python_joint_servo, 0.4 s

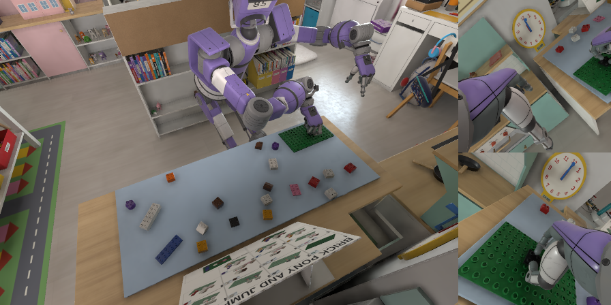R joints 107 10 -95 107 39 -103 111, 477 56 28, 1 -1 -100, 96 -28 1, 8, tips 18 30 107, 18 61 108, 6 45 63, -10 43 56. L joints 65 69 -15 115 77 -77 5, 500 311 162, 0 0 -100, -90 43 0, 71, tips 15 12 123, 15 -104 124, 6 -44 74, -10 -41 66. Torso joints 326. Base. Camera 789 -665 753, -51 38 -77, 65 76 -5
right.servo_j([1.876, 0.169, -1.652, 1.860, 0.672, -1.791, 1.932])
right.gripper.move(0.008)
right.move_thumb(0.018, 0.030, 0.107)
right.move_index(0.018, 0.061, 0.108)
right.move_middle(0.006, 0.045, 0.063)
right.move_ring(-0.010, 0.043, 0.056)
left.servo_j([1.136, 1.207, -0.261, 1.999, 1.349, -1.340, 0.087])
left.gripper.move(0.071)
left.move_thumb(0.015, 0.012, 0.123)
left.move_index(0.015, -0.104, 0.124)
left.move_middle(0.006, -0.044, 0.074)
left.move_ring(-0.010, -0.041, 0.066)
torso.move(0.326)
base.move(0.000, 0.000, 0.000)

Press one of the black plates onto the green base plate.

right.servo_j([1.873, 0.179, -1.659, 1.879, 0.662, -1.782, 1.929])
right.gripper.move(0.000)
right.move_thumb(0.017, 0.036, 0.104)
right.move_index(0.019, 0.054, 0.104)
right.move_ring(-0.010, 0.042, 0.056)
left.servo_j([1.135, 1.207, -0.260, 1.999, 1.349, -1.340, 0.087])
left.move_index(0.015, -0.106, 0.124)
